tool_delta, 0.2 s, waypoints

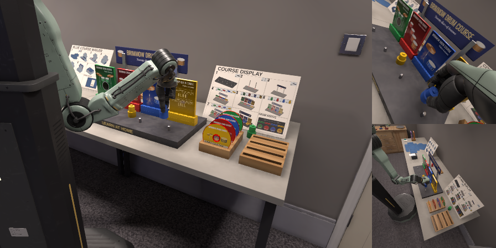R -82 358 963, 0 99 10, 5 -10 99, 21, tips 19 34 148, 31 74 150, 8 74 149, -14 52 67. Base. Camera 485, 2 41 91, 100 -4 0

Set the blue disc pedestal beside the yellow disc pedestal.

R555518506505501496485t502515496i498492498m499493497r500500500 B500500500
